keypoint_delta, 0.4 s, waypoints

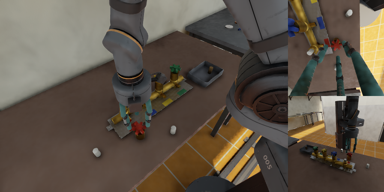R -47 442 290, 0 100 1, 93 1 -37, 58. Base. Camera 552, -4 74 67, 100 6 0

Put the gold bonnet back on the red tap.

R500577500502502499501500497 B500500500
